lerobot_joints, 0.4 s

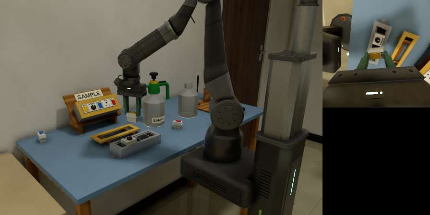R joints -40 19 105 0 56 107, 381 186 171, 0 0 -100, 92 39 0, 43. Torso joints 435. Base. Camera -470 839 548, 68 -66 -32, -69 -72 1
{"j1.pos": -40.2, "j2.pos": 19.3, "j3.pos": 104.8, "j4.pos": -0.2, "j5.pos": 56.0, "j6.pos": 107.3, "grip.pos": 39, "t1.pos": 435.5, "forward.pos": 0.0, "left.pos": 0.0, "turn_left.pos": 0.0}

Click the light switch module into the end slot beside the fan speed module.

{"j1.pos": -44.9, "j2.pos": 25.4, "j3.pos": 102.1, "j4.pos": 0.2, "j5.pos": 52.6, "j6.pos": 129.0, "grip.pos": 30, "t1.pos": 435.5, "forward.pos": 0.0, "left.pos": 0.0, "turn_left.pos": 0.0}
